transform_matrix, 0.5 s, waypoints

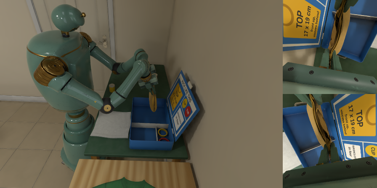R 574 -76 1036, 42 10 -90, 91 -3 42, 7. L 572 42 1034, 42 -11 -90, -91 -2 -42, 7. Base. Camera 473 -859 1597, 3 80 -59, 100 1 5
right matrix: -0.013 0.909 0.417 0.574 0.994 -0.034 0.104 -0.076 0.109 0.416 -0.903 1.036; gripper: 0.007
left matrix: -0.025 -0.906 0.423 0.572 -0.994 -0.023 -0.108 0.042 0.107 -0.423 -0.900 1.034; gripper: 0.007
base: 0.000 0.000 0.000

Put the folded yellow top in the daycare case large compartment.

right matrix: 0.004 0.951 0.309 0.641 0.993 -0.040 0.111 -0.075 0.118 0.306 -0.945 1.000; gripper: 0.008
left matrix: -0.013 -0.951 0.310 0.640 -0.994 -0.021 -0.103 0.046 0.105 -0.310 -0.945 0.999
